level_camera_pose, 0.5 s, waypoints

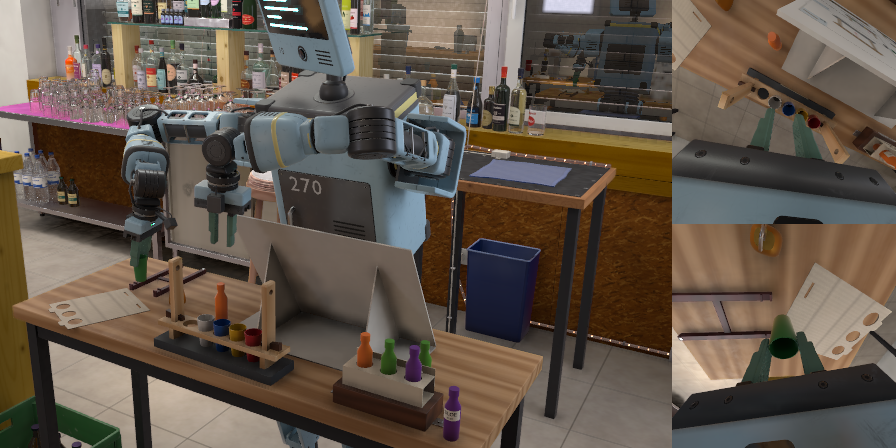R -497 686 1814, -20 98 5, -29 -1 -96, 35. L -237 531 1535, -5 99 9, 95 8 -29, 27. Base. Camera 791, 0 31 95, 100 -1 0
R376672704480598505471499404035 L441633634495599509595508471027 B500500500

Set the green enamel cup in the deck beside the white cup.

R388652681480598506472500404001 L451615644497600505549506413027
